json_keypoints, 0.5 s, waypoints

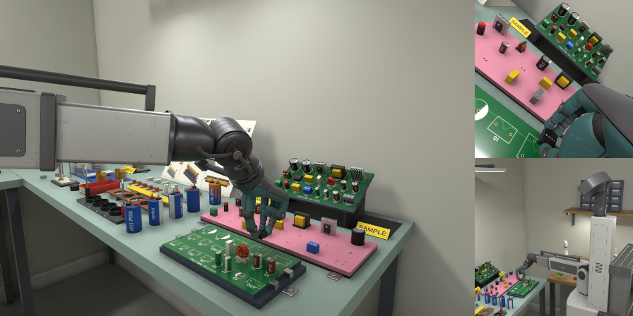R 730 -153 50, 1 0 -100, 99 12 1, 18, tips 15 31 121, 23 64 123, 6 64 122, -8 28 65, -17 31 56. Base. Camera 309 -566 312, 64 75 -18, 76 -65 0
{"arm": {"points": [728.8, -153.5, 170.3, 711.0, -155.3, 50.2, 748.6, -150.9, 50.5], "thumb": [15.2, 30.9, 121.3], "index": [23.2, 63.8, 123.0], "middle": [6.1, 63.6, 122.4], "ring": [-8.1, 28.3, 64.8], "little": [-16.9, 31.0, 56.1]}, "base": [0.0, 0.0, 0.000]}

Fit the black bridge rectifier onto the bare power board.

{"arm": {"points": [661.6, -55.9, 170.3, 650.6, -56.3, 50.3, 673.4, -53.6, 50.4], "thumb": [16.4, 40.7, 118.3], "index": [22.5, 58.5, 121.9], "middle": [5.9, 57.3, 120.4], "ring": [-8.3, 28.4, 63.5], "little": [-16.5, 31.2, 56.9]}}
